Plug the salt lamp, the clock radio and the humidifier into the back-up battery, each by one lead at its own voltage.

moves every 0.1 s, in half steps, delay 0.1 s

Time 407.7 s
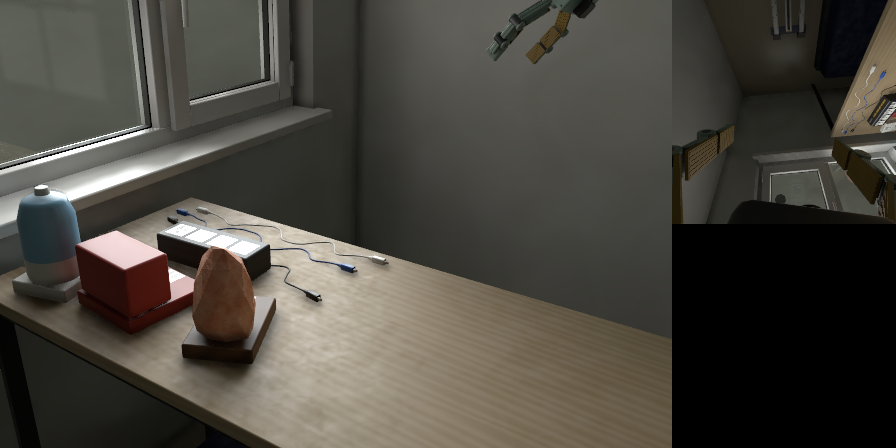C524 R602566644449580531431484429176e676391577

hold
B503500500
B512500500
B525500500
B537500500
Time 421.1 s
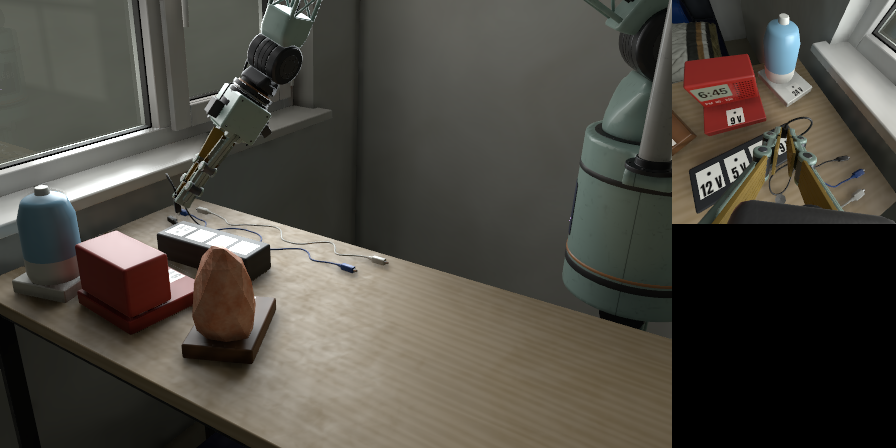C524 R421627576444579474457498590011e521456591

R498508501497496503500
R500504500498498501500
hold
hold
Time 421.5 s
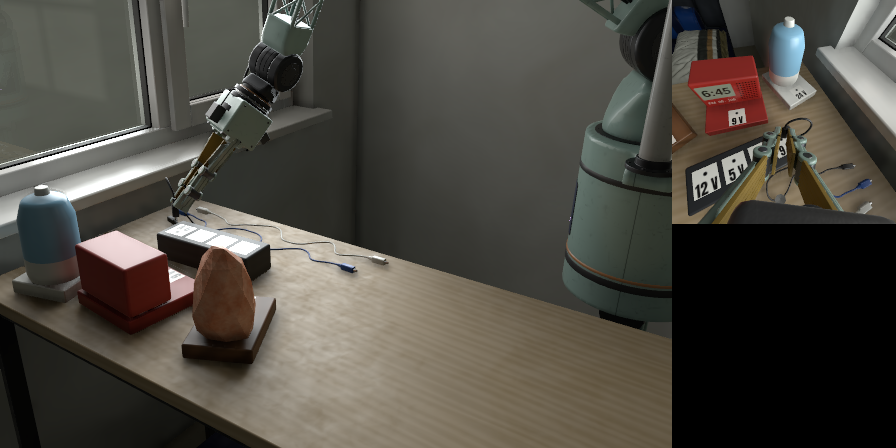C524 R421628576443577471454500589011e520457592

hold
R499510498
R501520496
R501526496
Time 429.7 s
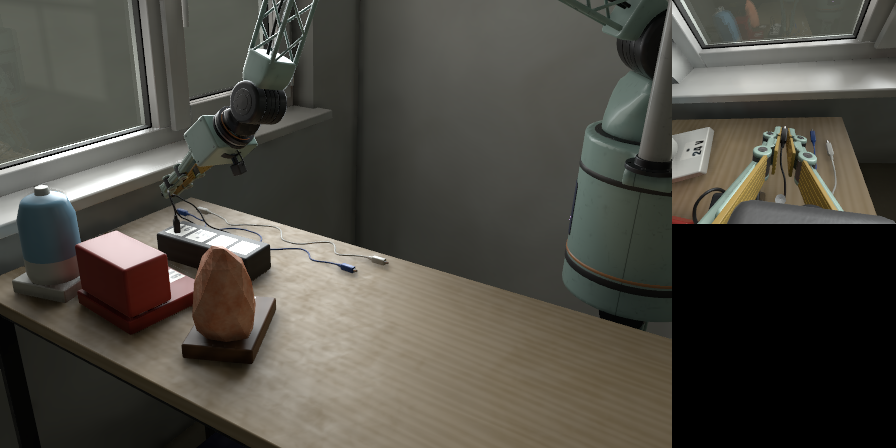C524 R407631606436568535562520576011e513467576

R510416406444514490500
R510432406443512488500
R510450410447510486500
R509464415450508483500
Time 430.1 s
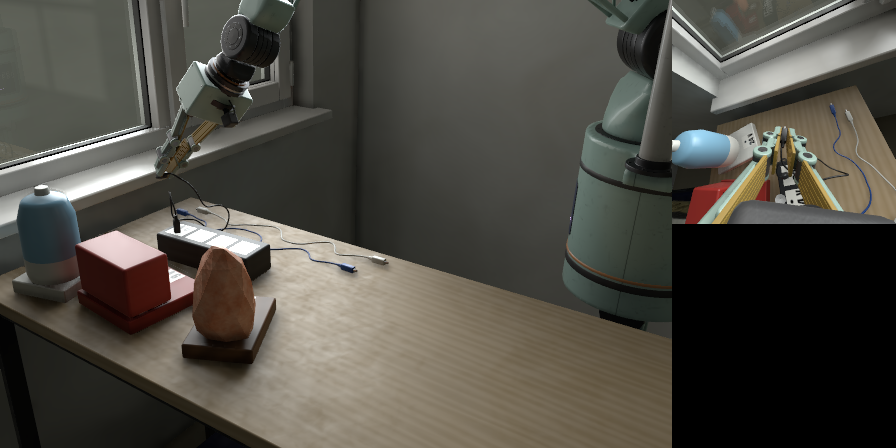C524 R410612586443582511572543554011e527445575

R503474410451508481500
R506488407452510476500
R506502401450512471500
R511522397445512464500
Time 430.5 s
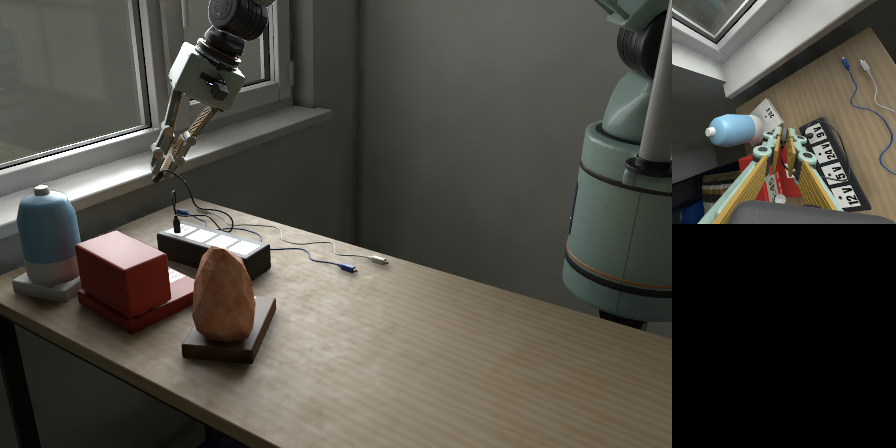C524 R413608568455589488583546532011e527445575

R511544397444512460500
R511562401443512456500
R511578414449510456500
R510584429455510460500
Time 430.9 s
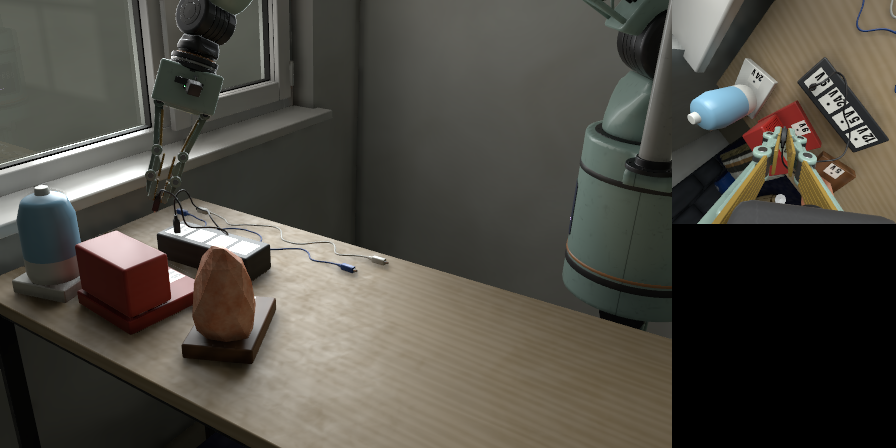C524 R416618547480590461596526509011e515463577

R509578451464508468500
R504566469470506474500
R503548484479504482500
R500534494486504490500
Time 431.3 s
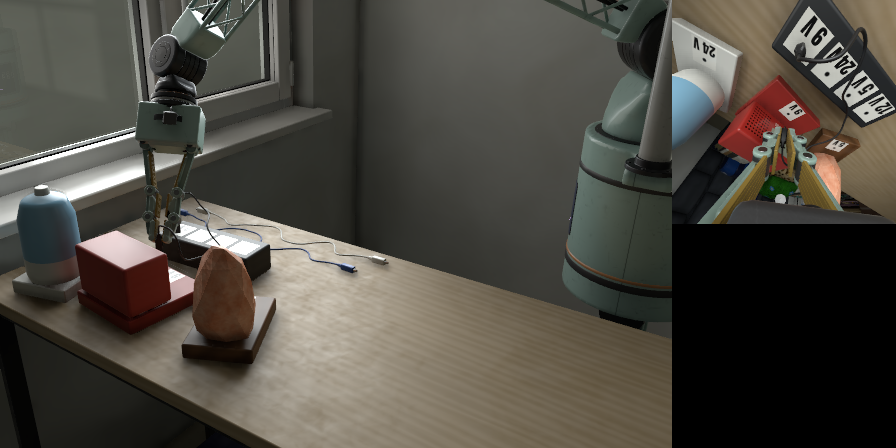C524 R417633538497583444600504501011e505484581

R501518497492504494500
R499510498
hold
hold
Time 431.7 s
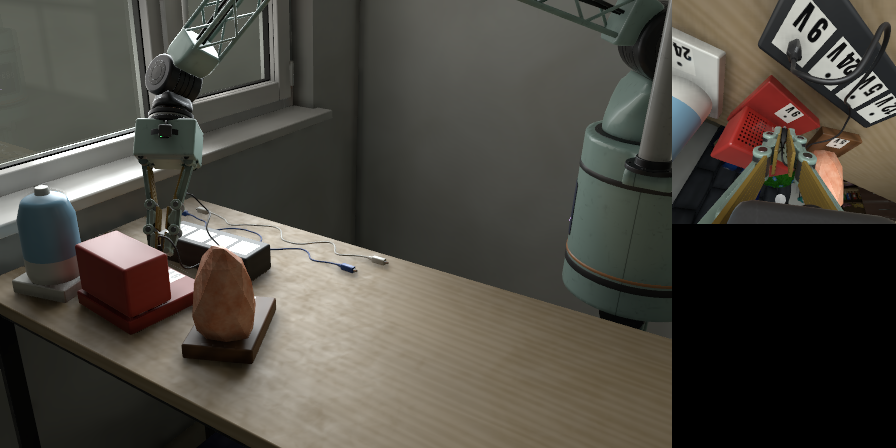C524 R417636538500580439600500499011e503488582

hold
R499510503
R498520505
R498526505
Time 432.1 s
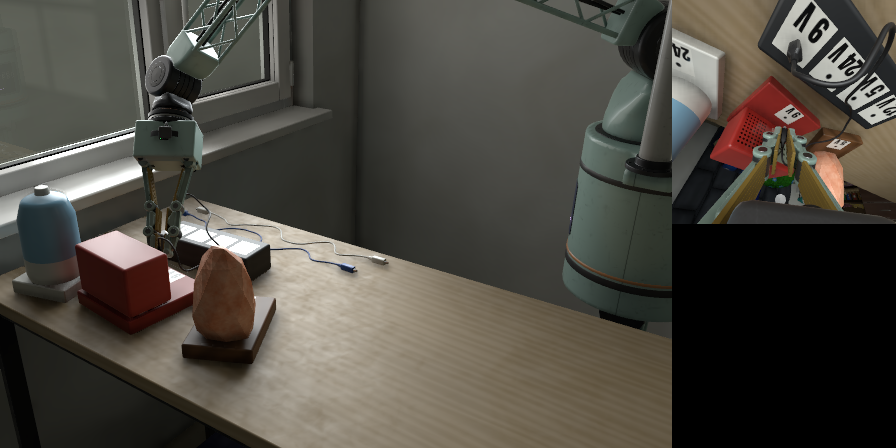C524 R417638538500580440600500499011e503489582

R499526504
R501522502
R500520500
R500520500
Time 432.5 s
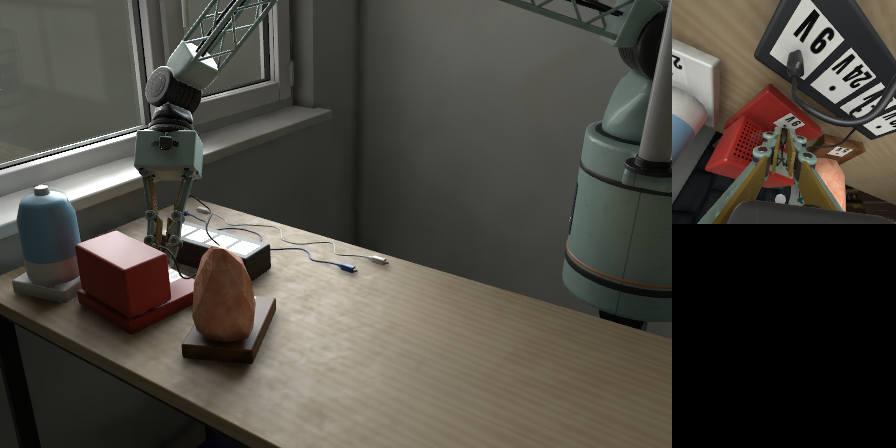C524 R417643538500579439600500499011e502493583

R500522500
R500528500
R502530499
R502524499
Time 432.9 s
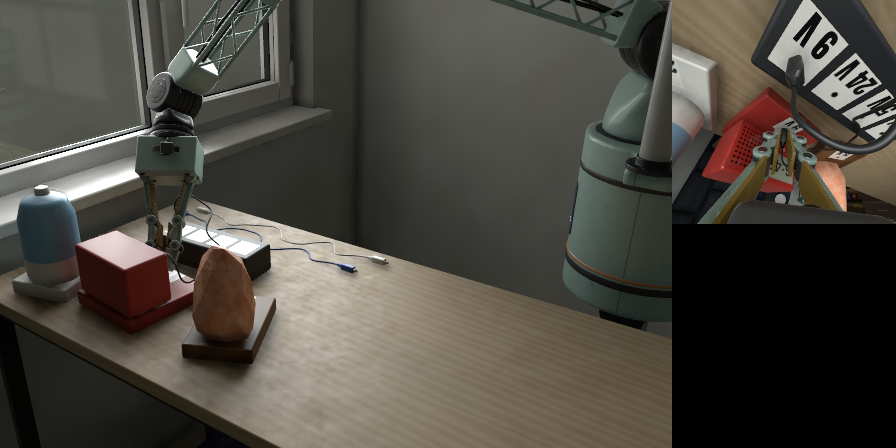C524 R417645539500579438600500500012e501495584

hold
hold
R499508498
R500496500
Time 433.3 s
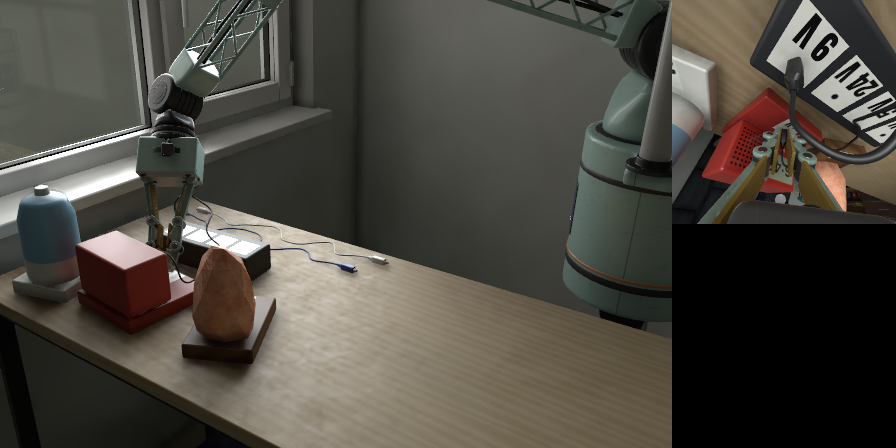C524 R417645539499578438600500499011e501496584

R500494500
hold
hold
R500500500
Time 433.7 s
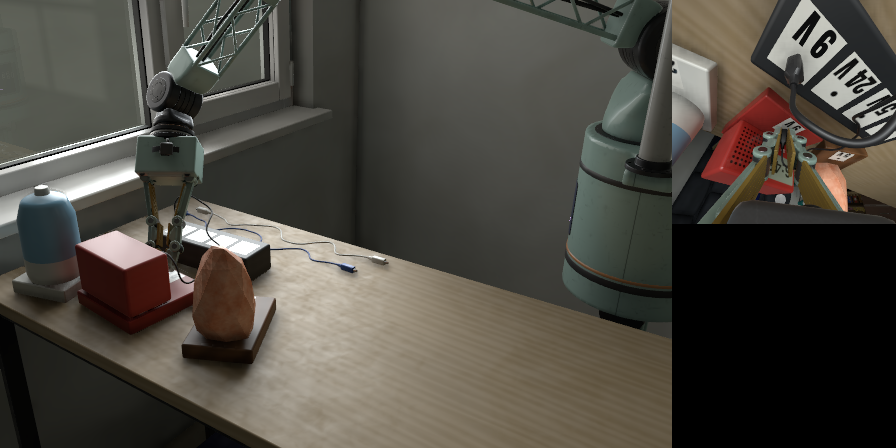C524 R417645538500580440600500499011e501494583

R500504500500500500518
R501504502500500500500
hold
hold
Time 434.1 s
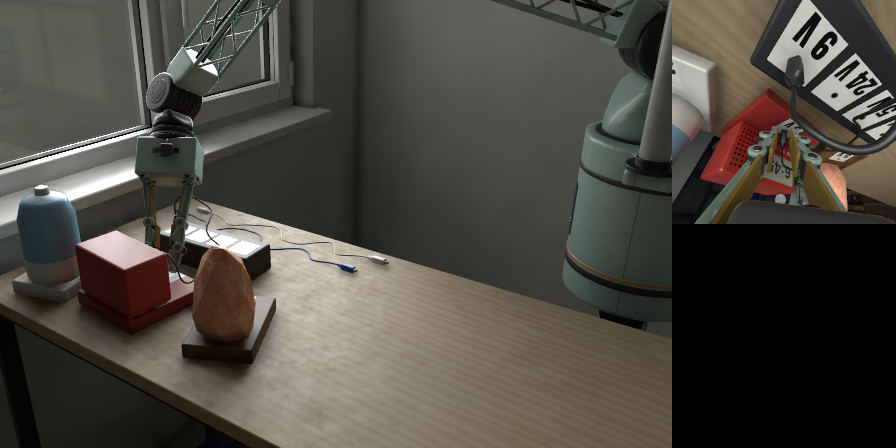C524 R417646539500580440600500499030e501495583

hold
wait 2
R501488508500502500500
R503472520
R511450539501502502500
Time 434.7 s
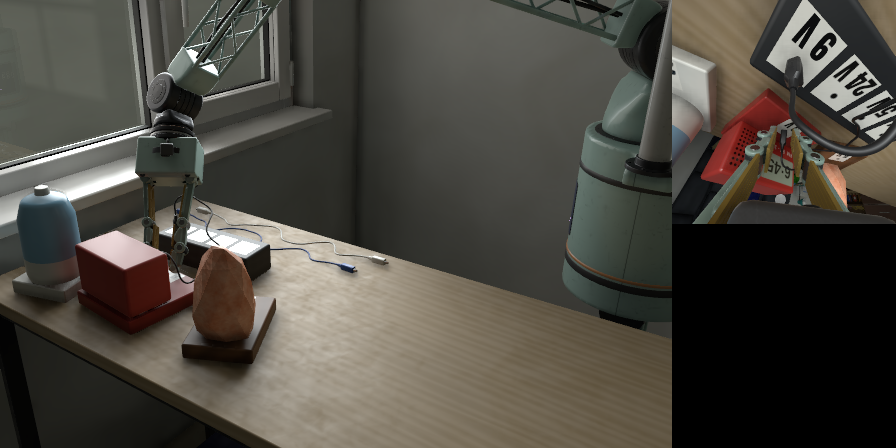C524 R417644540499580440600500499030e502493584

R523440549
R546434554500490500500
R569438555500476500500
R590454552499464498500
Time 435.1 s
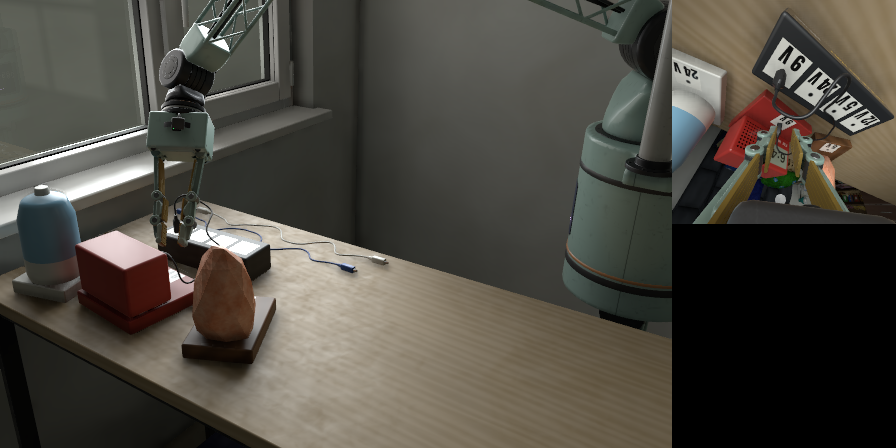C524 R424632550499580440600502502030e508479591

R604466545499458496500
R610486539499456492500
R615496533497454491500
R616508530494450487500
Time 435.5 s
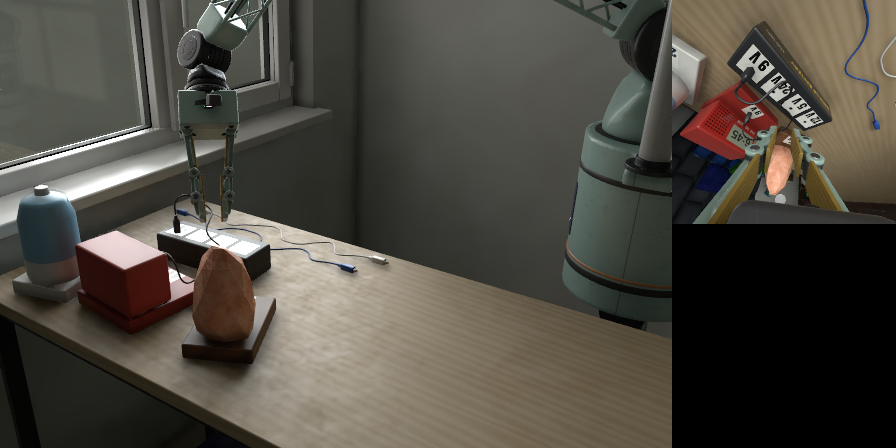C524 R445626559515580441596503528030e512472596

R617516528493450485500
R615526526492448484500
R612532525490448482500
R600542521488448483500
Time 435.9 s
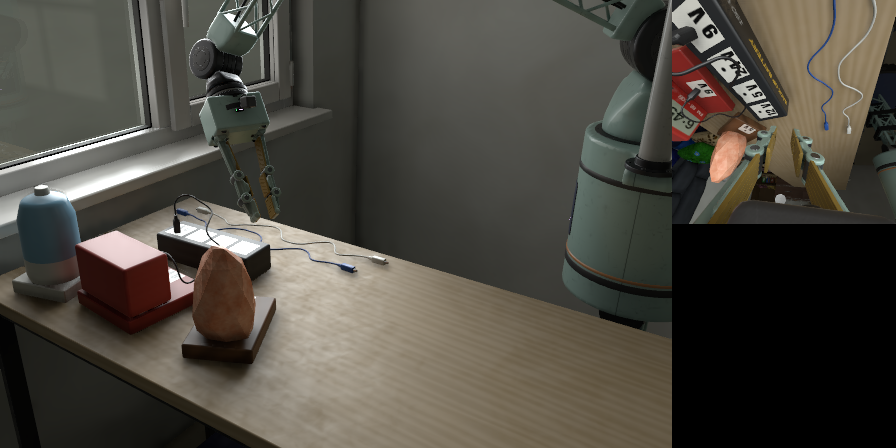C524 R466628564535576445584500554030e511474597

R584548518488452483500
R560546514490460484500
R537540509492468488500
R518528502496478493500
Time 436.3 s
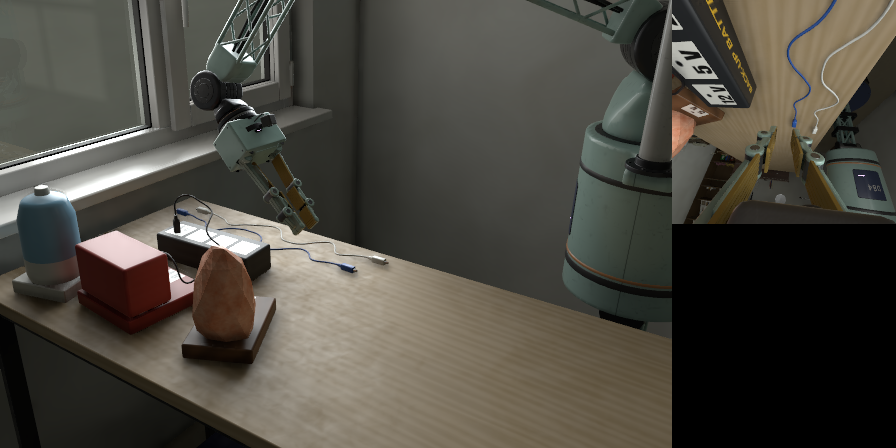C524 R483637568557567453563500577030e506486596

R508520499499486496500
hold
hold
hold
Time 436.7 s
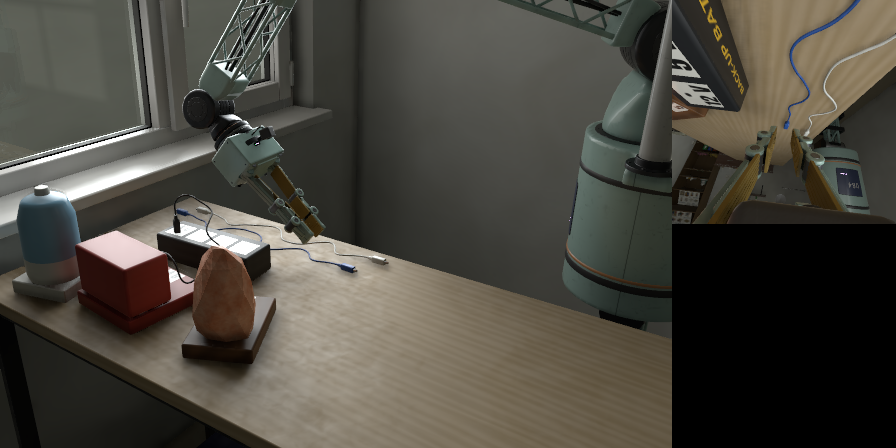C524 R486641568564564458554500584030e503493594

hold
R518506492500504500500
R540514482500506500500
R559524474500510500500
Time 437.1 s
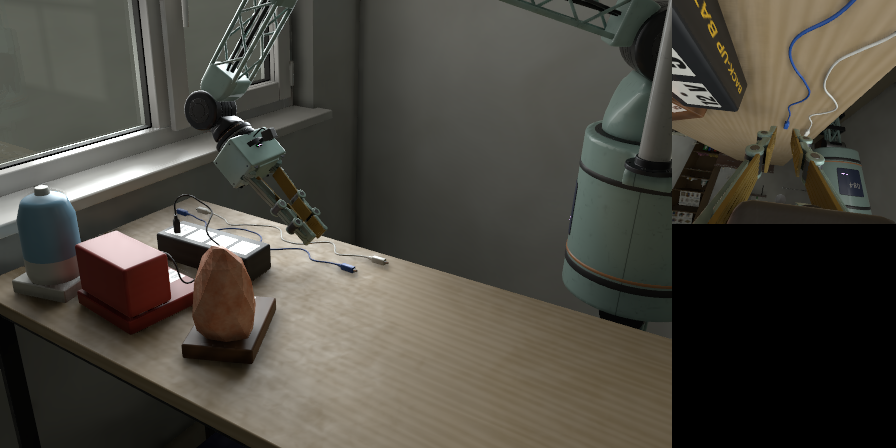C524 R490643567564564457556500583030e503492593

R564532470501512502495
R559536474501510502500
R545536478500508500500
R527532487500506500500
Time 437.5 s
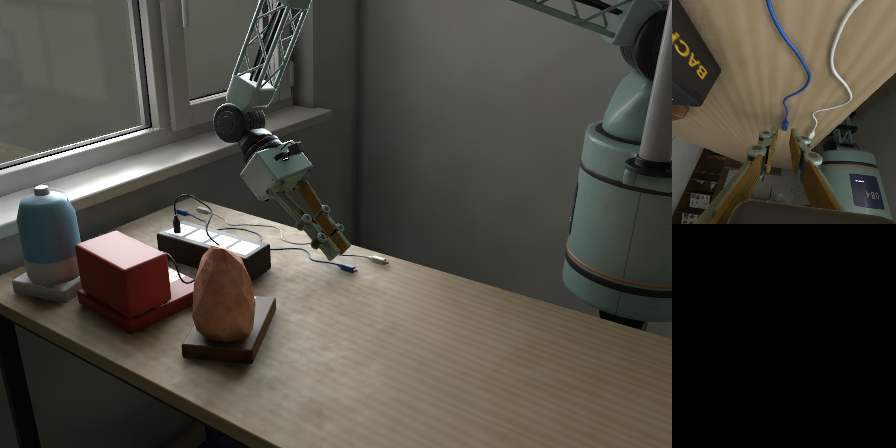C524 R501649562561564453561500579025e504490593

R515526495
R506516498
R502512499
hold
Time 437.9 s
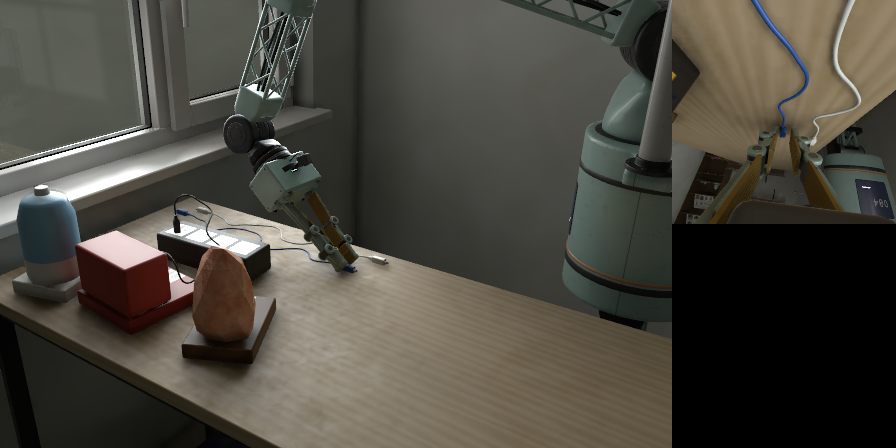C524 R504654560560564452563500578025e503493594

R500506500500500500490
R500506500500500500490
R500506500501500502490
R502506499501500502490
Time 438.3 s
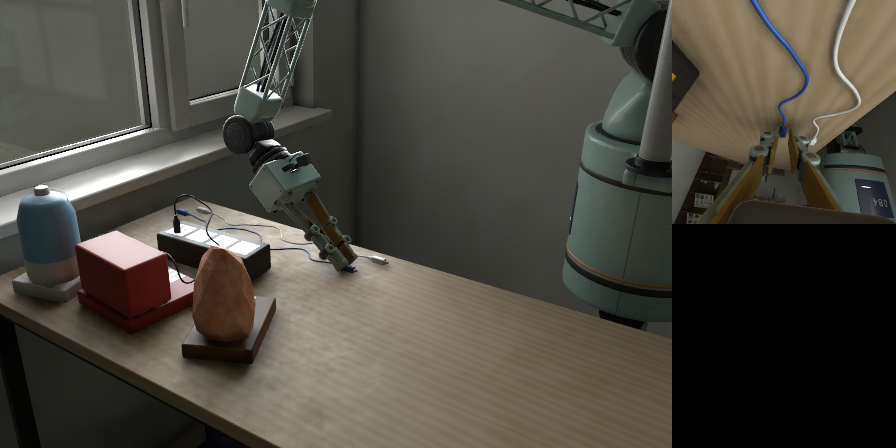C524 R503654561560564452563500578015e503493594

R502504499503500501492
R499504498502500499493
R499504498500500500494
R500504500500500500494
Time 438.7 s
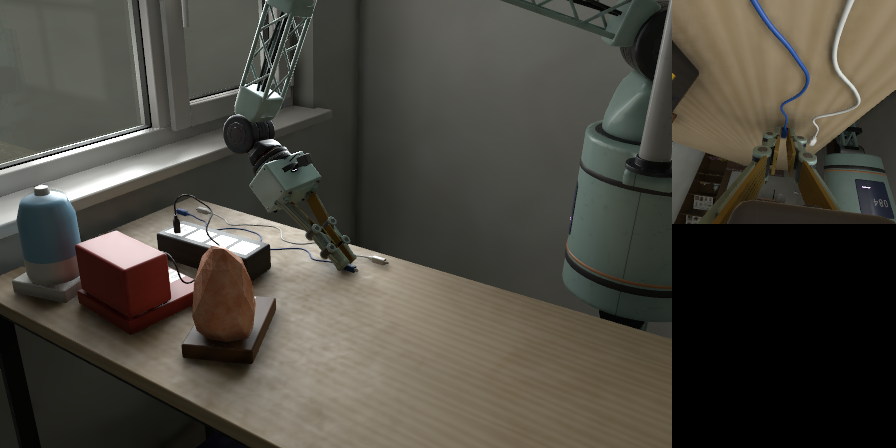C524 R504654560560564452563500578012e503493594

R500504500501500502494
hold
hold
hold
hold
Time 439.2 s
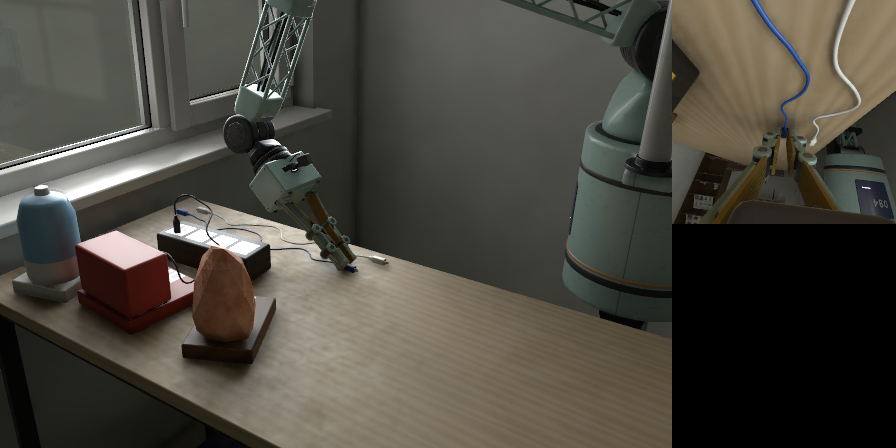C524 R504654560560564452563500578011e503493594

R497488499501500504500
R494472500504496507500
R488454502511486515500
R478450503521476525500
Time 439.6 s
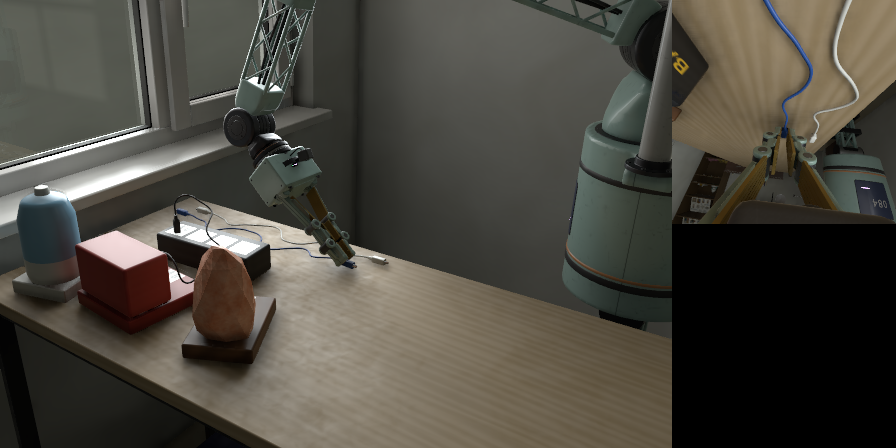C524 R503650561558567454562501579011e504489593

R466448505528466533500
R456452507532460538500
R448456507531458540500
R441460505529458543500
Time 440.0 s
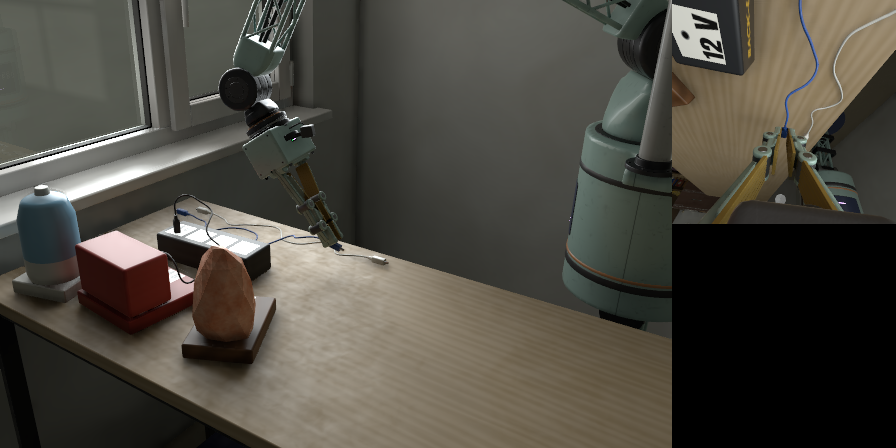C524 R494639562545587482539498592011e515463575

R433462508526458546500
R427464508522456547500
R421468510519456549500
R418468509516458547500
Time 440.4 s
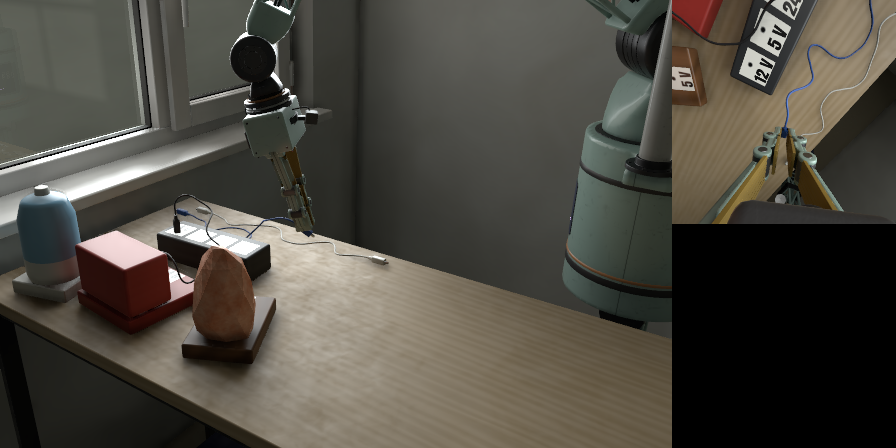C524 R479632564517598505511493599011e525448564

R418470507514460546500
R418472507509460545500
R417476505502462544500
R415476506493464541500
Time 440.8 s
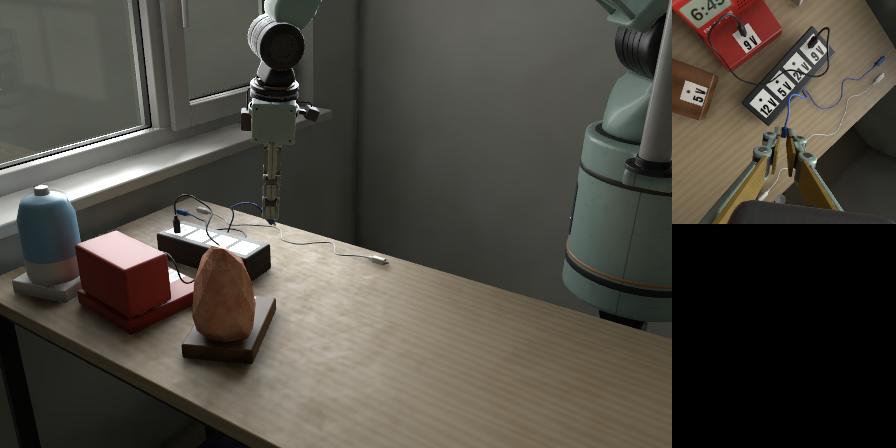C524 R463627566485598511487487598011e532440561

R422480506489466535500
R430484507486470532500
R432486506486472532500
R429488509483472531500
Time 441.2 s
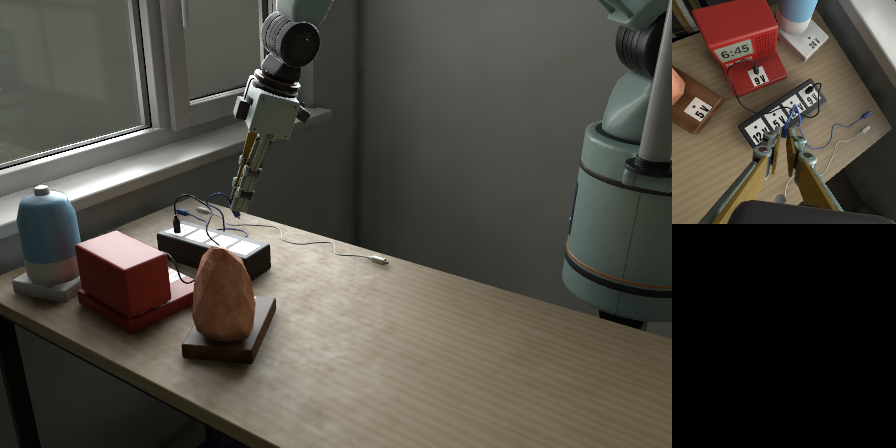C524 R448623567462593498468489594011e532439569

R433500508481470530500
R435506507474468530500
R448514507473470526500
R466522505474474517500
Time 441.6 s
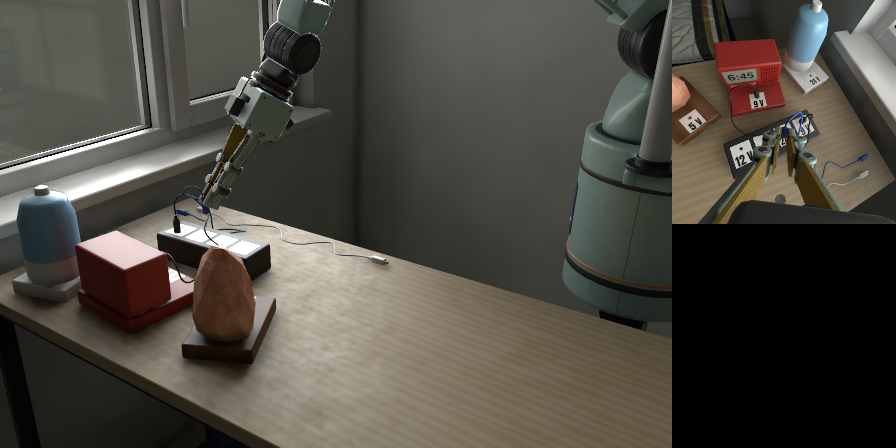C524 R436623568450584480453493588011e528444579

R482524502480480511500
R492524501485488507500
R496516501491494505500
R499510503
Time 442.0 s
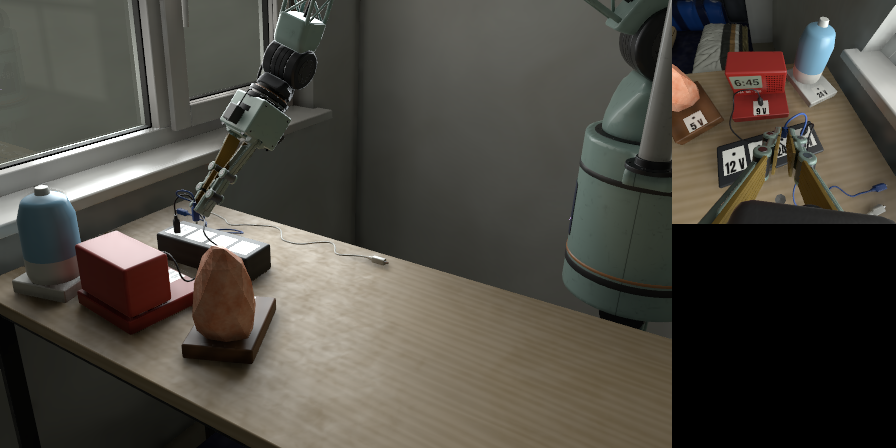C524 R432628568448577464443500582011e523453591

R501504502500498500500
hold
hold
hold
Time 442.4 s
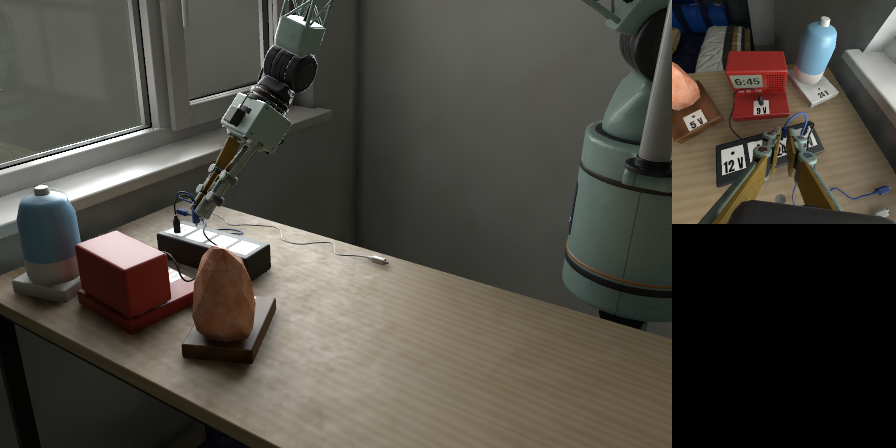C524 R432629569448577463442500581011e522455593

hold
R504510507
R507520515
R508526516498500501500
R506526513
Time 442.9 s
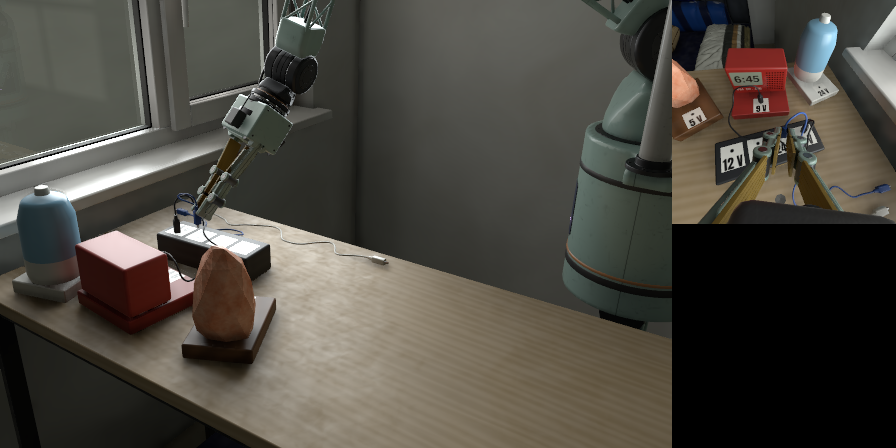C524 R433631571448577463442500581011e520457595

R505520509
R502514506
R498506501
R495504498
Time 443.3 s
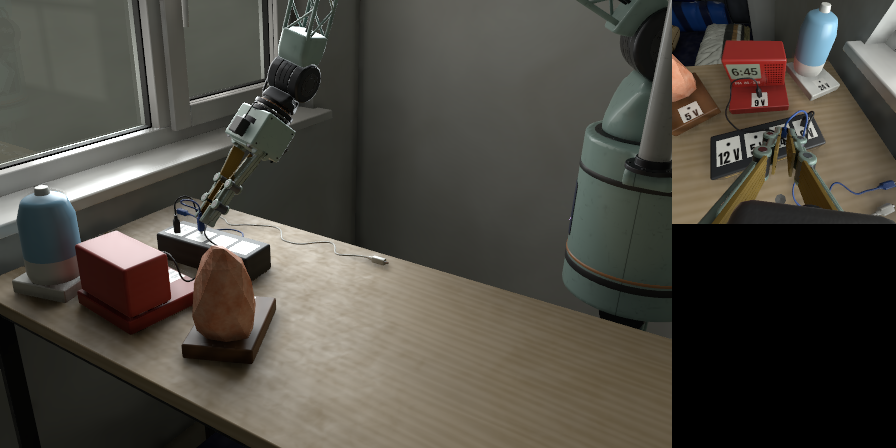C524 R434635572448577462442500581011e519460596

R490502497
R485502494
R480502490
R480502486
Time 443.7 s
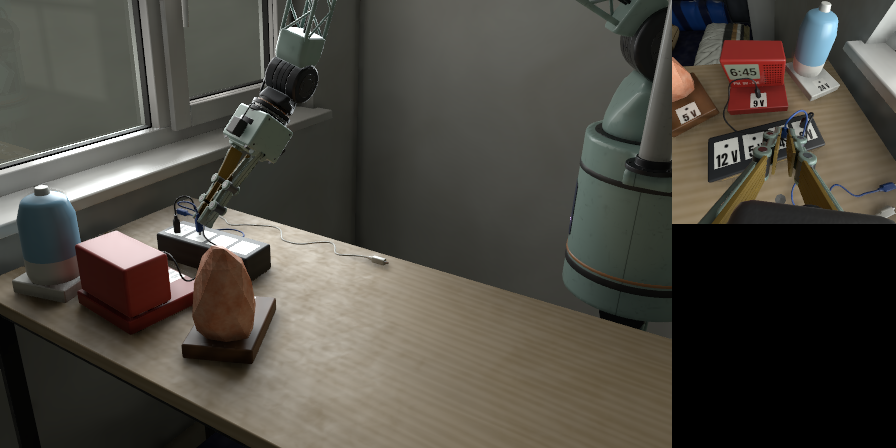C524 R432635571448577462442501581012e518461595

R479502482
R480500479
R482500479
R485500482
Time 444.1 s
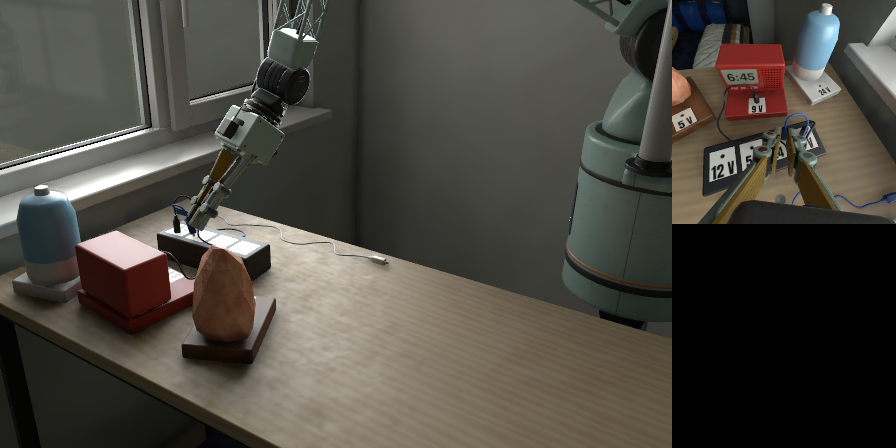C524 R428635568448577462442501581012e517462593

R490500491
R497498497
R505492502
R515484507
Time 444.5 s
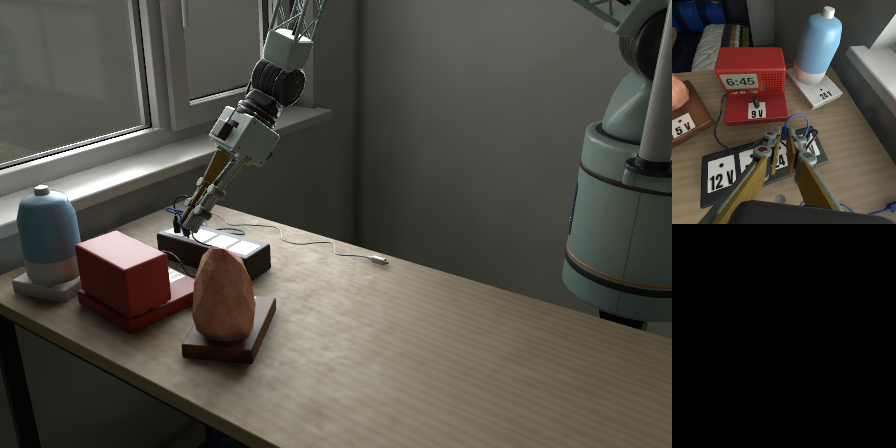C524 R426635566448577463442500581011e517462591

R523476511
R525474512
R522478509
R515484507
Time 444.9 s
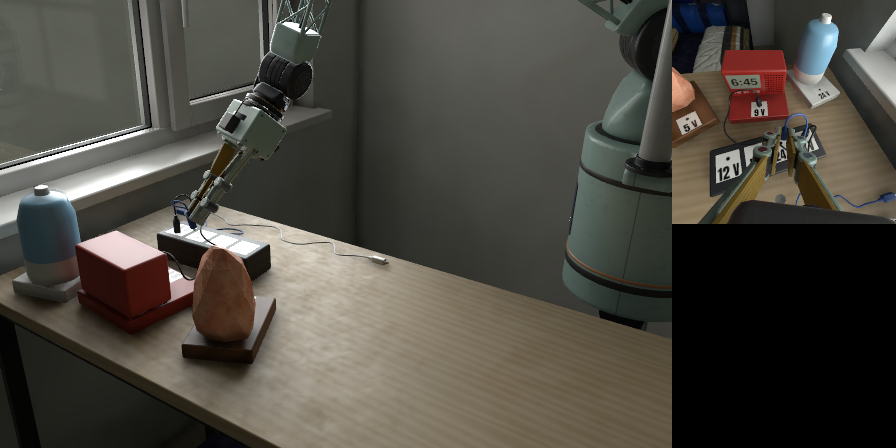C524 R430631568447577463442500581011e520458592

R507494502
R503498501
hold
hold
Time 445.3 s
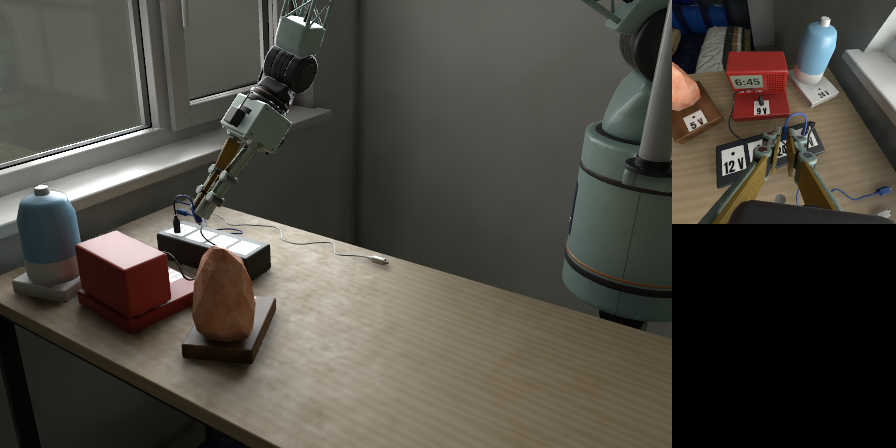C524 R432629569448577463442500581011e522455593

hold
R500502500496500508500
R502502499490500514500
R501504502484500522500
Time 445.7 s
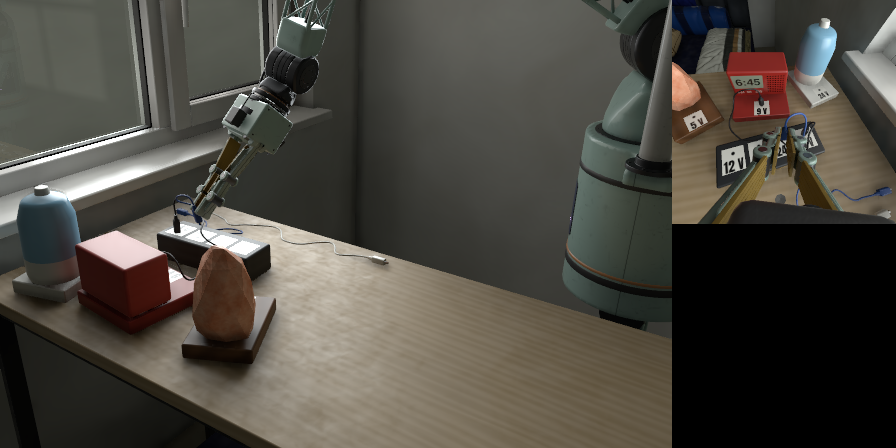C524 R432629569446575462442500581011e521456593

R501506502481500525500
R501506504482500523500
R501504502487498517500
R501502502491498510500
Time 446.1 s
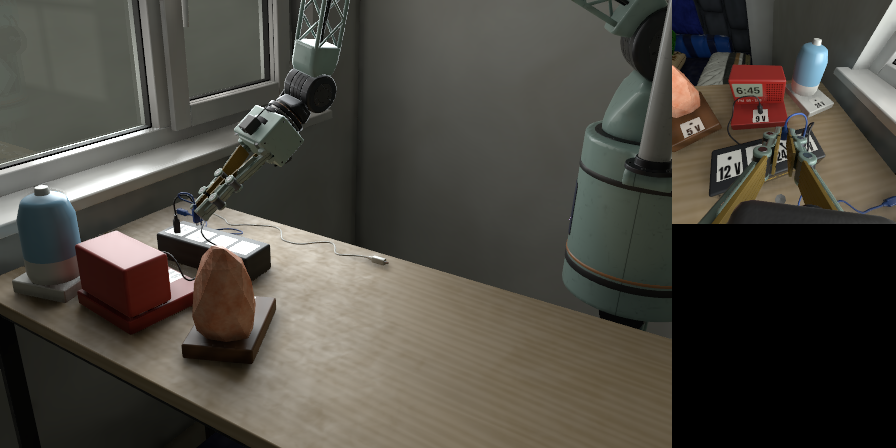C524 R433630569435561454442500581011e517464601

hold
R501502502499500503500
hold
hold
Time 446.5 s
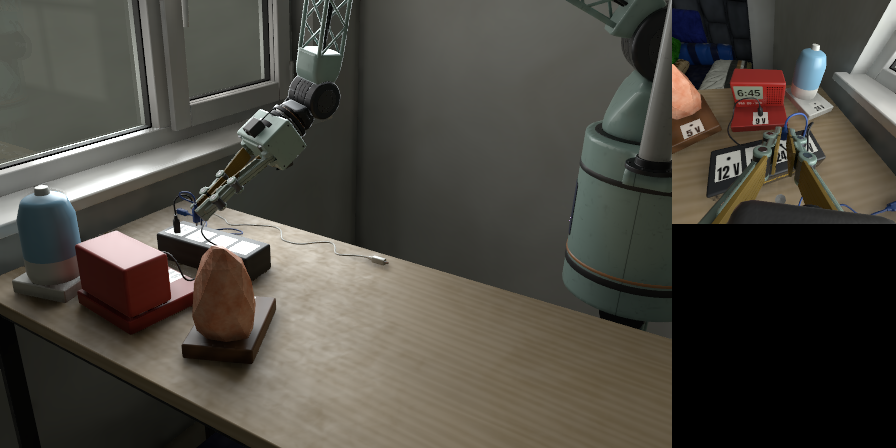C524 R433630569434558453441500581011e517466603

hold
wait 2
R510498503
R519498506
R525502511
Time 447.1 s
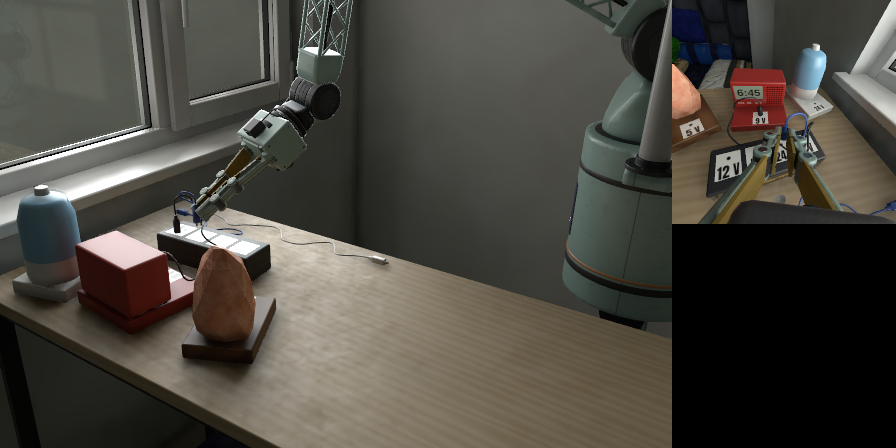C524 R433630569434558453442500581011e517466603

R525510511
R520516508
R515520506
R508522504
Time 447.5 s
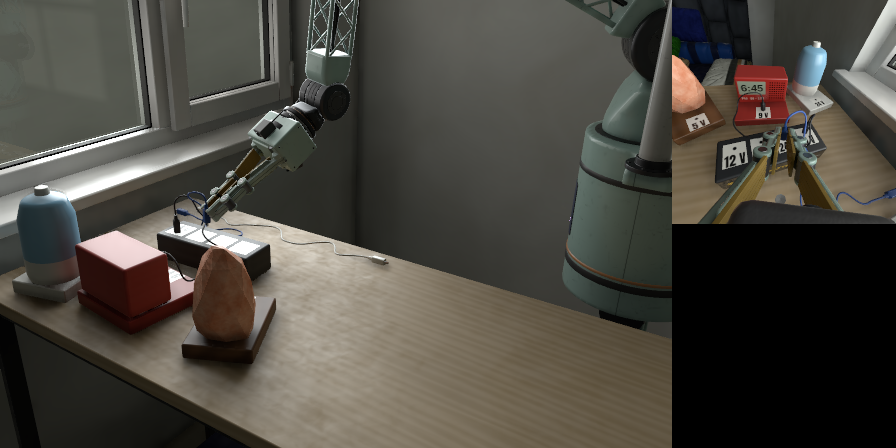C524 R438631571434558453442499581011e517467605

R501520502
R493512498
R488506496
R485502493
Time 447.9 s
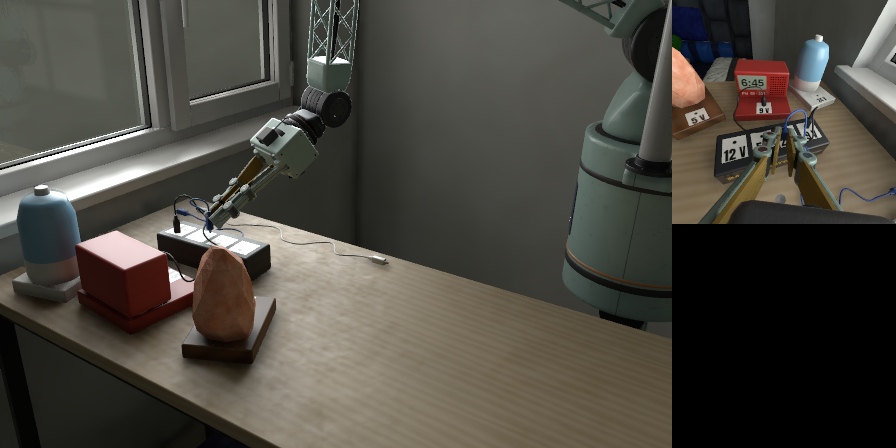C524 R439635571434558452442500581011e515470606

R482500491
R482500491
R483500493
R485500493
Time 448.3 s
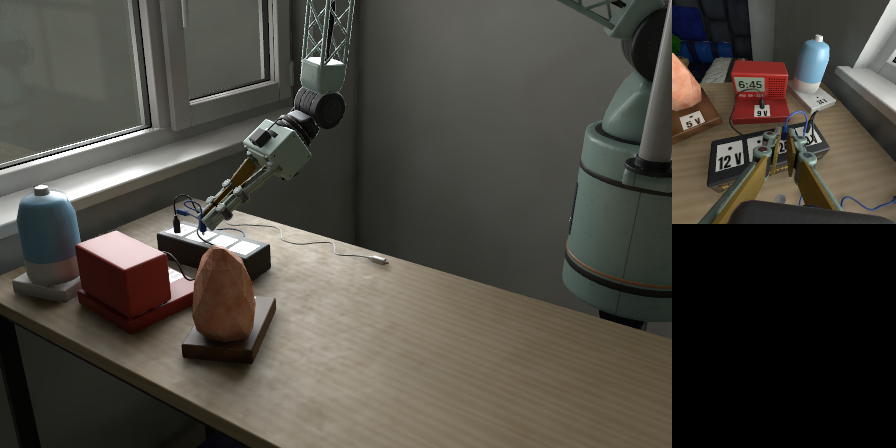C524 R435636570434558452441500581011e515471604

R489500493
hold
hold
hold
